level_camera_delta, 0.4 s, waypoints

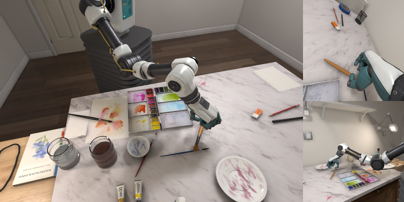R 174 524 398, 0 100 0, 91 0 -41, 15, tips 17 25 106, 17 68 107, 7 44 74, -10 40 66, -21 39 60. Camera 577, -3 70 71, 100 5 0

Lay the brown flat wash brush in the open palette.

R497560494500500500496t500502501i500498500m500500500r500500500l500500500
